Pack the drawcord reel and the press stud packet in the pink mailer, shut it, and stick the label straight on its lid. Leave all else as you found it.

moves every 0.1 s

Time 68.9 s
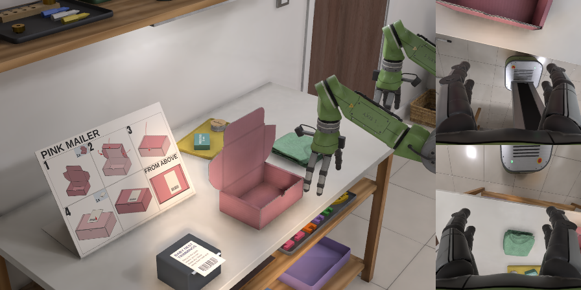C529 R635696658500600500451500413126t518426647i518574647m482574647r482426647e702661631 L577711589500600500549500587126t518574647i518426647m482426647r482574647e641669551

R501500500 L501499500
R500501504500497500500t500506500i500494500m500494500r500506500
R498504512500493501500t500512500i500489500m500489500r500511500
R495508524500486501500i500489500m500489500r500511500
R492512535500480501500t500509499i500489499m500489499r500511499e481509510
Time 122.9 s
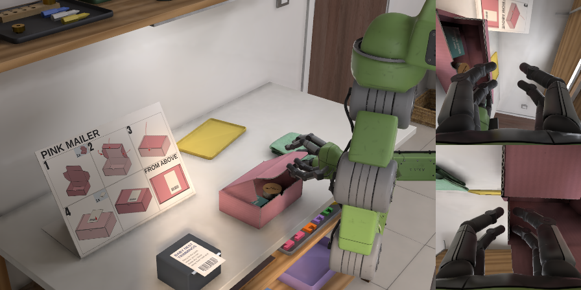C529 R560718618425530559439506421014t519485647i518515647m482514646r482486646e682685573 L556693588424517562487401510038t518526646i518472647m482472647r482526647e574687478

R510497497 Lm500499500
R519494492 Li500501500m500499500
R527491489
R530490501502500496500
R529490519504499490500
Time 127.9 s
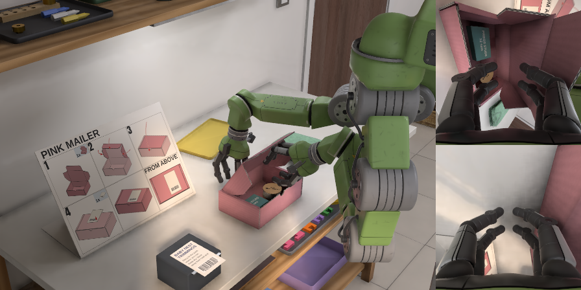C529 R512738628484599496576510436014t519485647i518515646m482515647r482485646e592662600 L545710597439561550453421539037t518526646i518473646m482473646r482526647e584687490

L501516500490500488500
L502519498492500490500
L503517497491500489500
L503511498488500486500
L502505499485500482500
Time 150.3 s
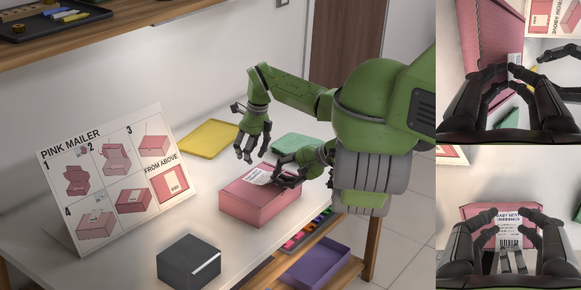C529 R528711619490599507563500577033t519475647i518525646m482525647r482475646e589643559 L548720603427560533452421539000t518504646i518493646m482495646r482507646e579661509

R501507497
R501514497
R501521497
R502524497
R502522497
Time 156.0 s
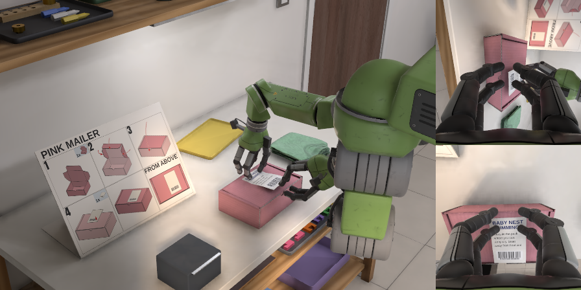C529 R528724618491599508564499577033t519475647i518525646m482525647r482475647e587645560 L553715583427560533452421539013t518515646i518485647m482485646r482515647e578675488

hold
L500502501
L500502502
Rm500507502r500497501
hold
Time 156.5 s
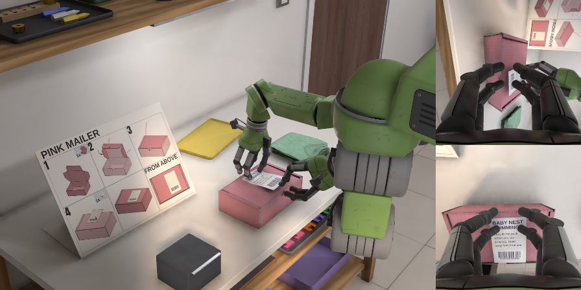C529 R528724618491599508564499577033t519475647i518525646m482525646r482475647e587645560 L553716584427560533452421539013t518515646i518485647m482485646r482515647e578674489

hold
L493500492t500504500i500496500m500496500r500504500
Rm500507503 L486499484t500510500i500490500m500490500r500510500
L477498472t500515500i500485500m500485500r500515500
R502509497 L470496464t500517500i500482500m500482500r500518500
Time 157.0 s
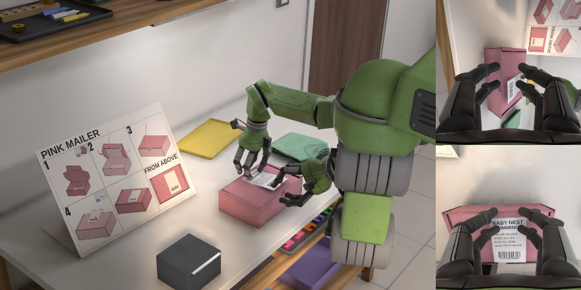C529 R528724618491599508564500577033t519475647i518525646m482525646r482475646e587645561 L547715576428560533452421539035t518526647i518475647m482475646r482525647e575678482

R503502497m500508503 L465496458t500518500i500481500m500481500r500519500
R505495495 L464495458t500514500i500484500m500485500r500515500
R514490488499500500500 L465495458i500490500m500490500
R524486480498500498500m500501500r500501499 L469494459
R534490472497500497500m500495498r500502499 L476495466
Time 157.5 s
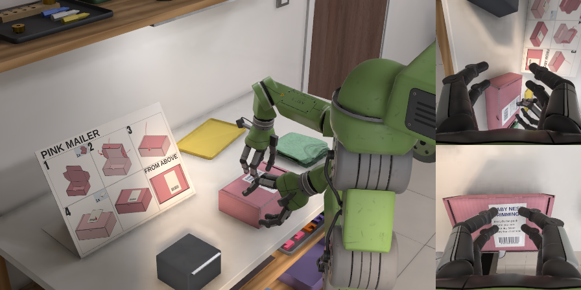C529 R535720613493600506564500577033t519475647i518525646m482532649r482473647e593652555 L529713555428561533452421539069t518543647i518458647m482458647r482542647e567684460

R535496471497500496500m500493498 L483497476
R525508479 L491499488
R511517491m500497499
R503520498
R501516499
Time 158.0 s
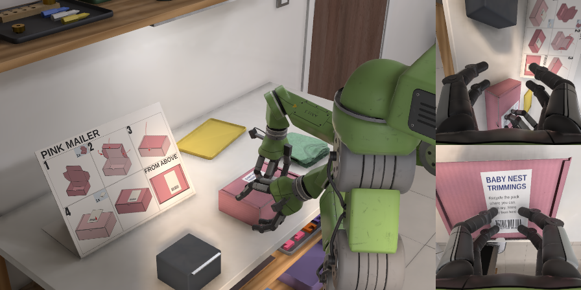C529 R543725606495600504563500577033t519475647i518525646m482524646r482475646e600659549 L526712551427560533452421539069t518543647i518457647m482457647r482542647e566684454

R501509498499500499500
R502509497
R501509498497500496500r500500501 L500500500
R501508498495500495500
R502508498495500495500t499499500m500500501
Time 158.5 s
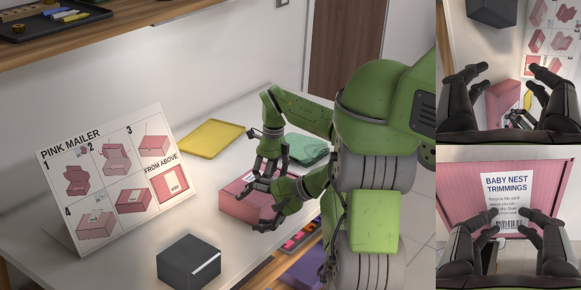C529 R543725606500600500564500577033t519476646i518525646m482525646r482475647e597656552 L526712551427560533452421539069t518543647i518457647m482457647r482542647e566684454

R502507498i500500501
R503501497
R503492498499500498500
R505478501t500499501i500501502
R508465507i500500501
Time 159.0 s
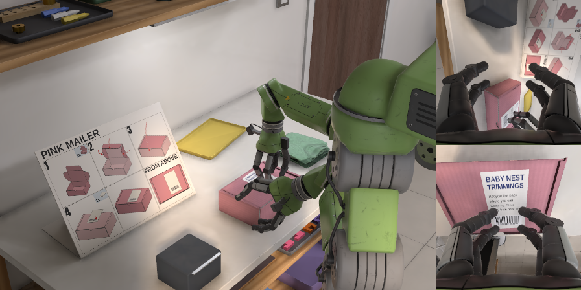C529 R544719607502600498564500577035t518474647i518525647m482525647r482475647e596653553 L526712551427560533452421539069t518543647i518457647m482457647r482542647e566684454

R515461514
R519462520t500501500i500500499
R520464522i500500499
R518468521
R514474517
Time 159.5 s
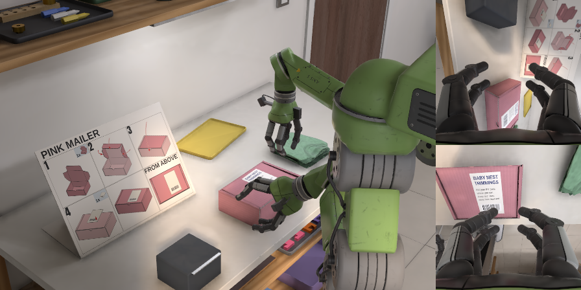C529 R553702617502600498564500577034t518475647i518525646m482525647r482475647e600644558 L526712551427560533452421539069t518543647i518457647m482457647r482542647e566684454

R510482511
R506490504
hold
hold
hold
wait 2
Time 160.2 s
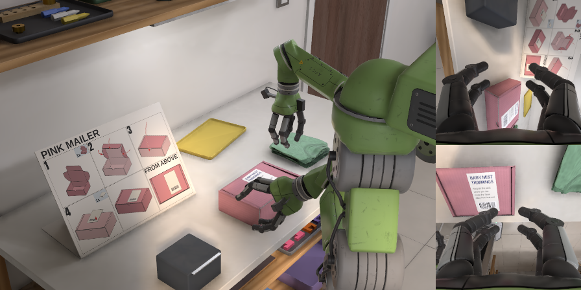C529 R554698620503600498564500577034t518475647i518525646m482525647r482475647e600641560 L526712551427560533452421539069t518543647i518457647m482457647r482542647e566684454

R500500500
L501499498
R501500500
hold
L500499499
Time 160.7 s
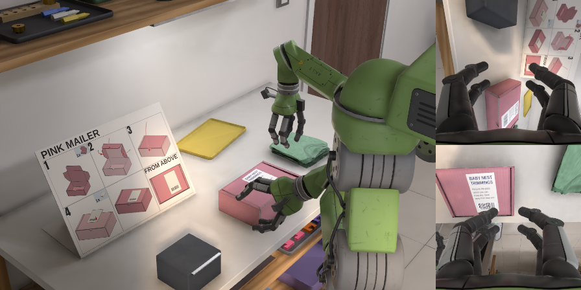C529 R554699620503600498564500577034t518475647i518525646m482525647r482475647e600640560 L526712551427560533452421539069t518543647i518457647m482457647r482542647e566684454

hold
hold
hold
hold
hold
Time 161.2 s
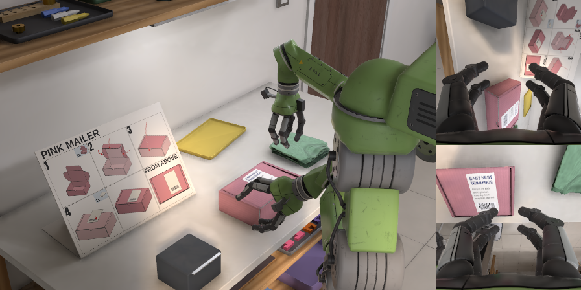C529 R554699620503600498564500577034t518475647i518525646m482525647r482475647e600641560 L526712551427560533452421539069t518543647i518457647m482457647r482542647e566684454

hold
hold
hold
hold
hold
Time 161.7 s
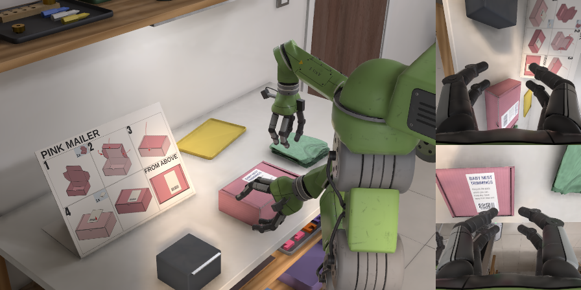C529 R554699620503600498564500577034t518475647i518525646m482525647r482475647e600641560 L526712551427560533452421539069t518543647i518457647m482457647r482542647e566684454

done
